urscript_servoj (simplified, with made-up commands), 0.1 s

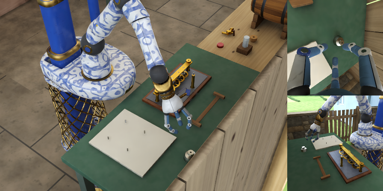R joints -16 30 -30 111 51 19 -6, 603 -76 939, 48 -6 -88, 59 -71 37, 45, tips 0 -30 146, 26 16 147, -26 15 147. Torso joints 532. Base. Camera 1107 -922 2094, -45 55 -70, 79 61 -4
servoj([-0.2819, 0.5239, -0.5308, 1.9441, 0.8960, 0.3350, -0.1086])
rq_move(175)
set_thumb([0.000, -0.030, 0.146])
set_index([0.026, 0.016, 0.147])
set_middle([-0.026, 0.015, 0.147])
set_torso([0.532])
set_base([0.000, 0.000, 0.0000])

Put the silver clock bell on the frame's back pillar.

servoj([-0.3017, 0.7143, -0.6697, 1.6474, 0.7291, 0.6518, 0.0597])
set_thumb([0.000, -0.031, 0.146])
set_middle([-0.026, 0.015, 0.146])
set_base([0.000, 0.000, 0.0003])
